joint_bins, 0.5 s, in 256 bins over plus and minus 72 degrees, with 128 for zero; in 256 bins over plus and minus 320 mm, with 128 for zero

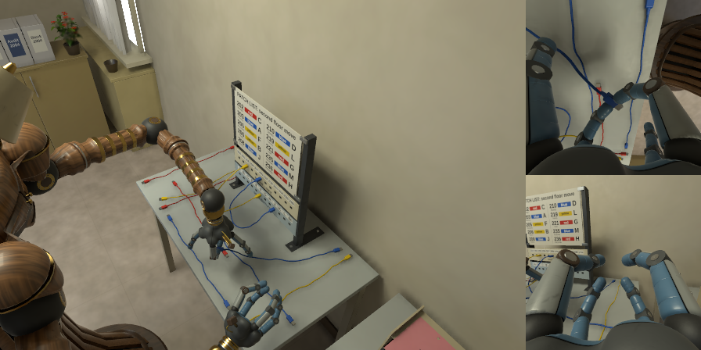R joints 86 70 -132 120 84 45 102, 655 -276 1019, 87 40 27, 47 -56 -68, 49, tips 0 -34 179, 35 0 179, 0 34 179, -34 0 179. L joints 32 83 -102 111 78 -82 137, 591 46 888, 2 2 -100, -56 -83 -3, 9, tips 0 14 162, 125 0 172, 0 -15 161, -116 0 177. Torso joints 326. Base. Camera 358 -826 2049, 33 68 -65, 91 -42 2

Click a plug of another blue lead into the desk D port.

125 128 127 130 127 128 127 64 128 128 128 128 128 128 128 128 128 128 128 128 127 147 127 134 125 122 74 0 128 128 128 126 128 129 128 128 128 128 128 128 128 128 128 128
